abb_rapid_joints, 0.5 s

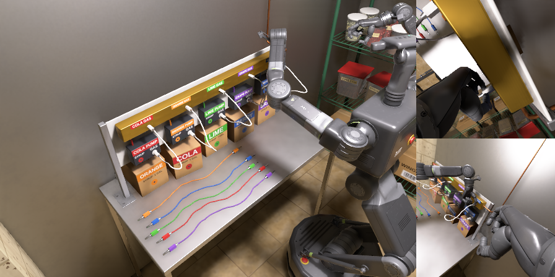R joints 125 87 -73 110 124 -73 8, 339 -311 459, 21 42 -88, 78 47 41, 18, tips 17 24 106, 17 70 108, 6 44 74, -10 40 66, -21 39 59. L joints 103 5 -68 55 92 -94 148, 571 -76 350, 15 -84 -53, -4 -54 84, 1, tips 18 -35 105, 18 -58 108, 7 -45 63, -10 -43 56, -22 -42 51. Torso joints 309. Base. Camera -330 1114 1103, 61 -46 -64, -65 -76 -6
T_ROB_R: MoveAbsJ [124.9,87.0,-72.9,110.0,124.1,-73.5,7.6], vmax, fine, tool0;
T_ROB_R: g_MoveTo 17.8;
T_ROB_R: Set_thumb [16.7,23.9,105.9];
T_ROB_R: Set_index [17.0,69.9,107.9];
T_ROB_R: Set_middle [6.3,43.6,74.1];
T_ROB_R: Set_ring [-9.9,40.2,65.7];
T_ROB_R: Set_little [-21.2,39.4,59.3];
T_ROB_L: MoveAbsJ [102.7,5.1,-67.6,55.3,91.9,-94.2,147.9], vmax, fine, tool0;
T_ROB_L: g_MoveTo 1.0;
T_ROB_L: Set_thumb [17.7,-35.3,105.4];
T_ROB_L: Set_index [18.3,-57.8,108.1];
T_ROB_L: Set_middle [6.6,-44.9,62.7];
T_ROB_L: Set_ring [-10.2,-42.6,56.3];
T_ROB_L: Set_little [-21.9,-41.7,50.9];
Set_torso [309.5];
Set_base [0.0,0.0,0.0];

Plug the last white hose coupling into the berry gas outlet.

T_ROB_R: MoveAbsJ [124.7,86.9,-73.0,109.8,124.1,-73.4,7.4], vmax, fine, tool0;
T_ROB_R: g_MoveTo 18.2;
T_ROB_R: Set_index [17.1,70.6,107.3];
T_ROB_R: Set_middle [6.3,43.7,73.8];
T_ROB_R: Set_ring [-10.0,40.1,65.3];
T_ROB_R: Set_little [-21.6,39.4,58.6];
T_ROB_L: MoveAbsJ [103.0,4.1,-67.7,52.3,91.5,-94.0,146.1], vmax, fine, tool0;
T_ROB_L: g_MoveTo 0.0;
T_ROB_L: Set_thumb [21.8,-60.0,87.8];
T_ROB_L: Set_index [25.0,-31.2,87.8];
T_ROB_L: Set_middle [6.6,-44.9,62.6];
T_ROB_L: Set_ring [-10.3,-42.8,56.2];
T_ROB_L: Set_little [-21.5,-41.7,50.8];
Set_base [0.1,0.0,0.0];
